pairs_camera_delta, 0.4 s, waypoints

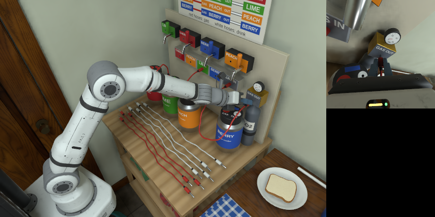R 349 -25 979, 90 13 41, 42 -7 -91, 14. Base. Camera 966, -9 -73 -67

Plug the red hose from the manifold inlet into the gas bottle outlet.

position x=+15 y=-9 z=+8 rotation rx=+0.3 ry=+0.1 rz=-1.1 grip=-14 | base forward=+0 left=+0 turn_left=+0.0
